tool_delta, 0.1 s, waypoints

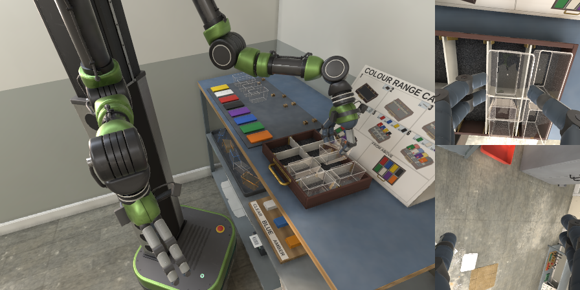R -140 469 262, 33 83 -45, 50 -56 -67, 126, tips 0 -75 146, 12 74 147, -12 74 147. L 339 527 650, 0 100 1, 31 1 -95, 46, tips 0 32 145, 12 -31 147, -12 -31 147. Base. Camera 643, -5 60 79, 100 9 0

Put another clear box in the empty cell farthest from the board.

R500500500i500500500m500500500 L500499508500499500485t500494499i500506499m500506499 B500500500
